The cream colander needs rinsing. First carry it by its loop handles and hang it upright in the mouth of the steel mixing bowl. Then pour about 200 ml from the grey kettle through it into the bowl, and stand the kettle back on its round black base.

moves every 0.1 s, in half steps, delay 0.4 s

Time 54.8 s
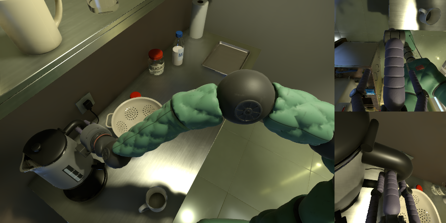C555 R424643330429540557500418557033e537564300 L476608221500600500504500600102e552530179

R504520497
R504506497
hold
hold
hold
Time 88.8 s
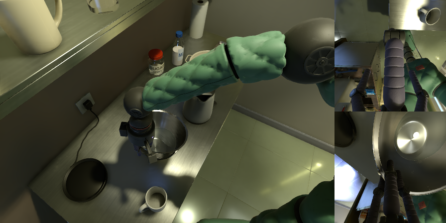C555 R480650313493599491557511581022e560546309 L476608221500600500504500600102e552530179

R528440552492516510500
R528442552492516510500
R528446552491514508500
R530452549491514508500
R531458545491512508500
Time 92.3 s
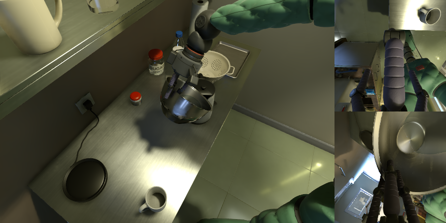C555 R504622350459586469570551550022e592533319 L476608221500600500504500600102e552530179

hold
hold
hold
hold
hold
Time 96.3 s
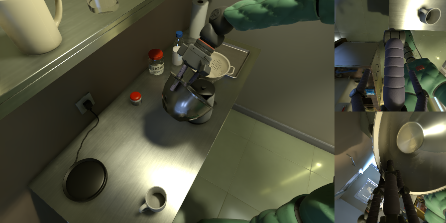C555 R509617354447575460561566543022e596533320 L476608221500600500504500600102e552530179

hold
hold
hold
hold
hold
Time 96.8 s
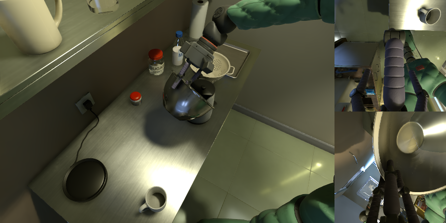C555 R510615355445573459559569542022e596533320 L476608221500600500504500600102e552530179

hold
hold
hold
R504494497500500500500
hold
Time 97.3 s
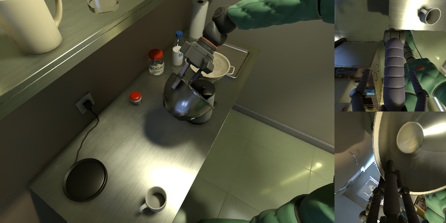C555 R510616355445573459559569542022e596533320 L476608221500600500504500600102e552530179

hold
hold
hold
hold
hold
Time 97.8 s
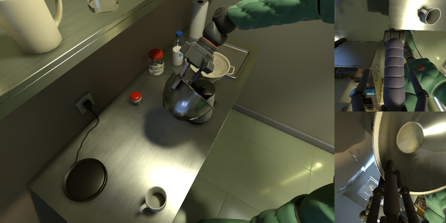C555 R510616355445572458559569542022e596533320 L476608221500600500504500600102e552530179

hold
hold
hold
R502494498
R501496496504500497500
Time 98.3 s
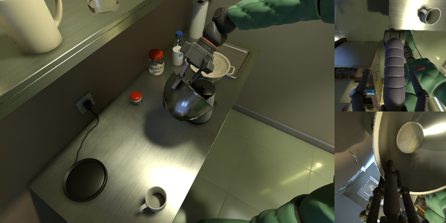C555 R510616355445572458559569542022e596533320 L476608221500600500504500600102e552530179

R499500494505500495500
R496502491507500493500
R494504491505500493500
R494506491505500493500
R495504493505500495500
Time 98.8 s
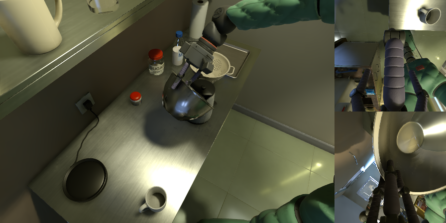C555 R510616355446573459560568542022e596533320 L476608221500600500504500600102e552530179

R499500494503500495500
R501496496
hold
R504494497
hold
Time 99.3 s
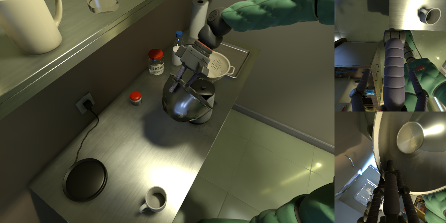C555 R508618353449577461563564544022e595533320 L476608221500600500504500600102e552530179

hold
hold
hold
hold
hold
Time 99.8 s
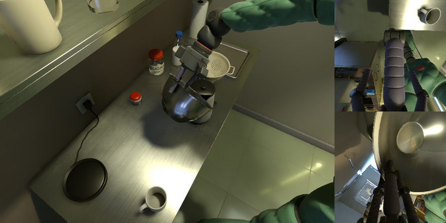C555 R507619353449577461563564545022e595533320 L476608221500600500504500600102e552530179

hold
hold
hold
hold
hold
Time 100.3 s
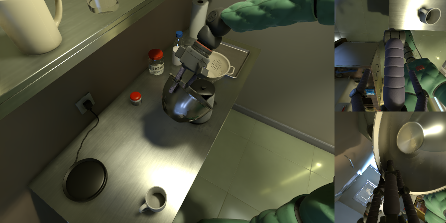C555 R507619353449577461563564545022e595533320 L476608221500600500504500600102e552530179

hold
hold
hold
hold
hold
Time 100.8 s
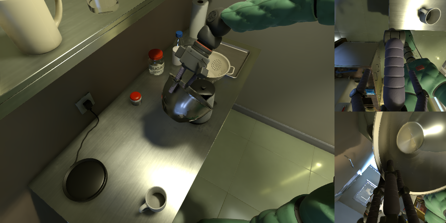C555 R507619353449577461563564545022e595533320 L476608221500600500504500600102e552530179

hold
hold
hold
hold
R506492497502500498500
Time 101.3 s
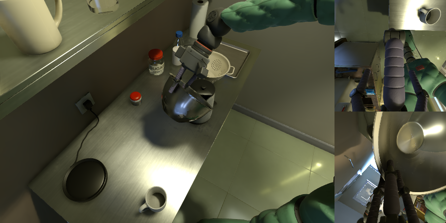C555 R507619353449577461563564545022e595533320 L476608221500600500504500600102e552530179

R507492495502498498500
R511492492502494498500
R514492489502490500500
R518492488504488499500
R522492486504484499500
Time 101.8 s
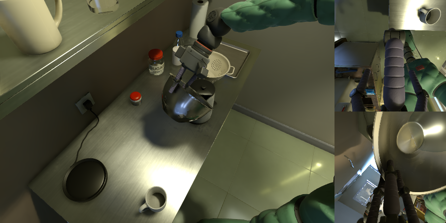C555 R508618353450577462563563545022e595533320 L476608221500600500504500600102e552530179

R525492481504482497500
R526492479502478498500
R528492478502476498500
R530492478502474498500
R532494476502476498500
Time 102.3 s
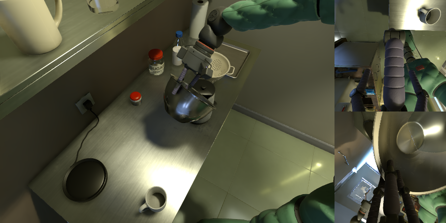C555 R510618351453578459559562551022e595533319 L476608221500600500504500600102e552530179

R532494476502476498500
R532494476502476498500
R530494478502474500500
R531494480502474500500
R533494480502474500500
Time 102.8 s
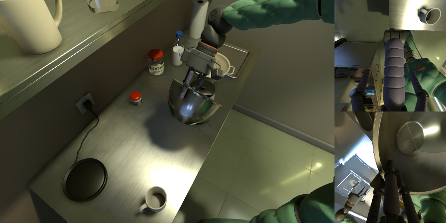C555 R516618346462579451550561561022e596532319 L476608221500600500504500600102e552530179

R533494481502474498500
R535494483502476498500
R534494483502476500500
R536496485502476500500
R536496487502474500500
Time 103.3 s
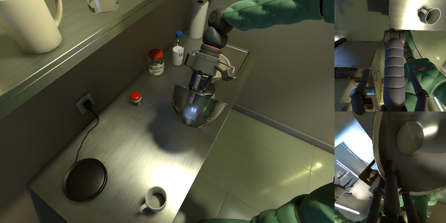C555 R522618343471579446539561569022e596532319 L476608221500600500504500600102e552530179

R537496489502474500500
R535494489500474500500
R535494491500476500500
R533494492500478500500
R529496494502482500500
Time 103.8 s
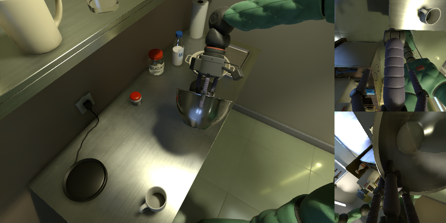C555 R529618339482579442525561575022e596532319 L476608221500600500504500600102e552530179

R526496495502484500500
R520496496502488500500
R515494495500490500500
R511494496
R507494497502496500500
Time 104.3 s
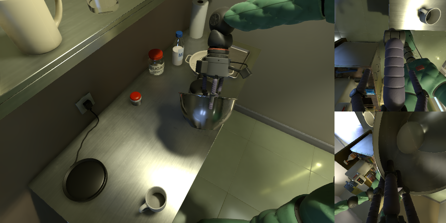C555 R536618338493579439510561578022e596532319 L476608221500600500504500600102e552530179

hold
hold
hold
hold
hold
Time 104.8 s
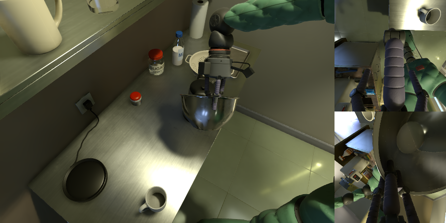C555 R538619337497579438506562579022e596532319 L476608221500600500504500600102e552530179

hold
hold
hold
hold
hold
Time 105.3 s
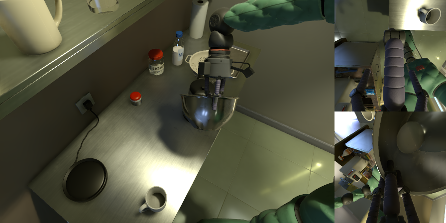C555 R538619337497579439506561579022e596532319 L476608221500600500504500600102e552530179

hold
hold
hold
hold
hold
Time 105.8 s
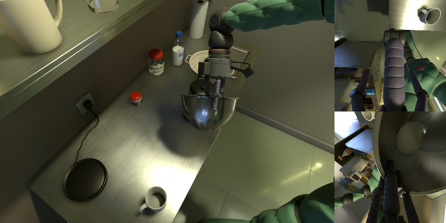C555 R538619337497579439506561579022e596532319 L476608221500600500504500600102e552530179

hold
hold
hold
hold
R502494500
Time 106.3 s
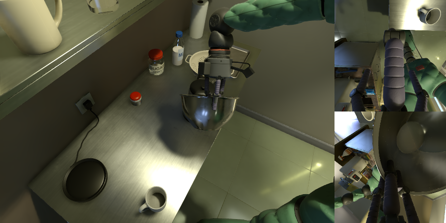C555 R538619337497579439506561579022e596532319 L476608221500600500504500600102e552530179

R502492502500502502500
R501490504498502502500
R501488506496502503500
R501488506496500501500
R503488506494500501500
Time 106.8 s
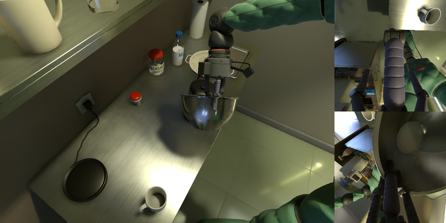C555 R538619338497579439506561579022e596532319 L476608221500600500504500600102e552530179

R501486508494500501500
R503484507494500501500
R503484507494500501500
R503484507494500501500
R503484507494500501500
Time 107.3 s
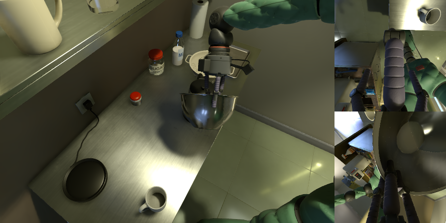C555 R538618339496576436506564576022e596533320 L476608221500600500504500600102e552530179

R503486507496500499500
R503488504496500499500
R503490504498500500500
hold
hold
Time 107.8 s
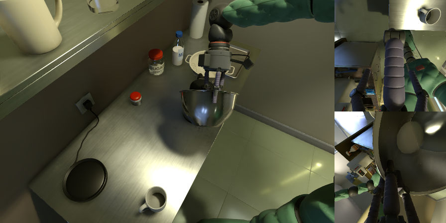C555 R538615341495572431505569572022e594534323 L476608221500600500504500600102e552530179

hold
hold
hold
hold
hold
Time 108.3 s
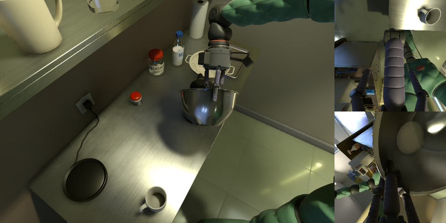C555 R538615342495571429505571570022e594535324 L476608221500600500504500600102e552530179

hold
hold
hold
hold
hold
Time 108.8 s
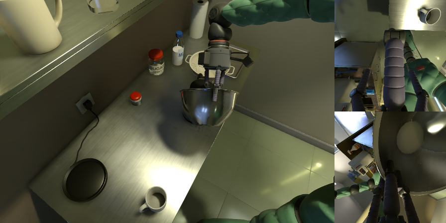C555 R538615342495571429505571570022e594535324 L476608221500600500504500600102e552530179

hold
hold
hold
hold
hold
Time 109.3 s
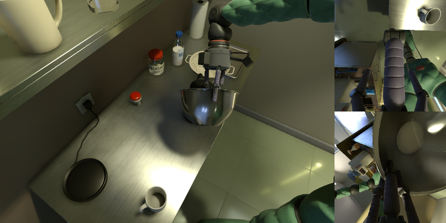C555 R538615342495571429505571570022e594535324 L476608221500600500504500600102e552530179

hold
hold
hold
R503496495502500500500
R502498491504500499500
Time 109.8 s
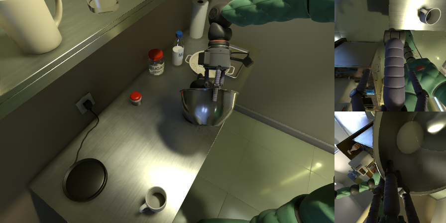C555 R538615342495571429505571571022e594535324 L476608221500600500504500600102e552530179

R502502487508500500500
R501504485510500500500
R501504485510500500500
R502504487508500499500
hold
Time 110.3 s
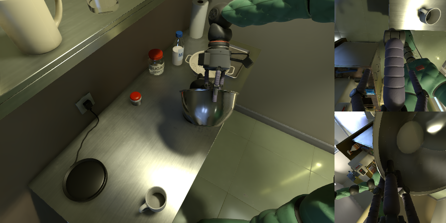C555 R538615342495571430505570571022e594535324 L476608221500600500504500600102e552530179

hold
hold
hold
R504494497
hold
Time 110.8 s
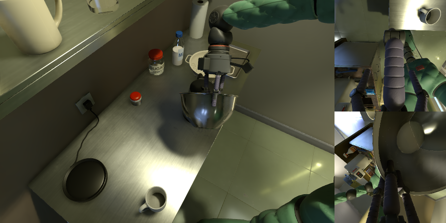C555 R538617339496575434506566575022e595533321 L476608221500600500504500600102e552530179

hold
hold
hold
hold
hold
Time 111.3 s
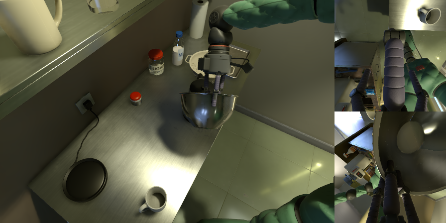C555 R538617339496575434506566575022e595533321 L476608221500600500504500600102e552530179

hold
hold
hold
hold
hold
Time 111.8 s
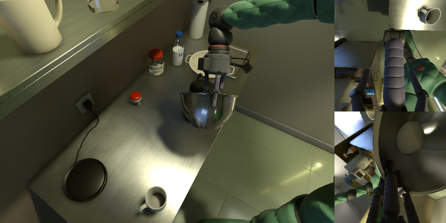C555 R538617340496575434506566575022e595533321 L476608221500600500504500600102e552530179

hold
hold
hold
hold
hold
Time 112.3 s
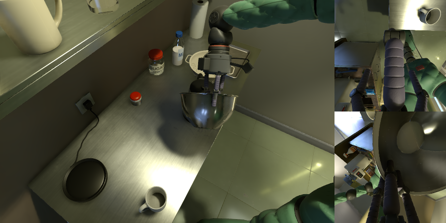C555 R538617340496575434506566575022e595533321 L476608221500600500504500600102e552530179

hold
hold
hold
hold
hold
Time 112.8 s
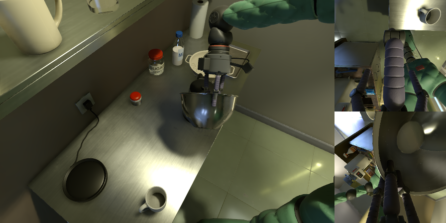C555 R538617339496575434506566575022e595533321 L476608221500600500504500600102e552530179

hold
hold
hold
hold
hold
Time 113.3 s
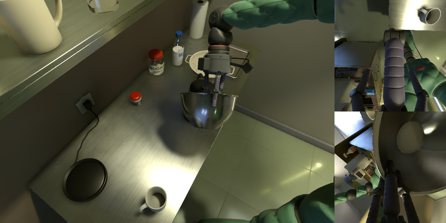C555 R538617339496575434506566575022e595533321 L476608221500600500504500600102e552530179

hold
hold
hold
hold
hold
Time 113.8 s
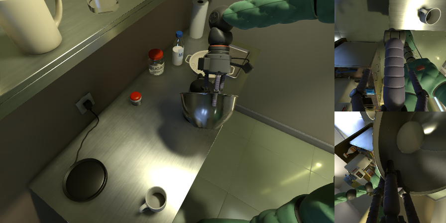C555 R538617340496575434506566575022e595533321 L476608221500600500504500600102e552530179

R502490502
R503486506498500500500
R504482509494500501500
R504482511492500501500
R504482511492500501500
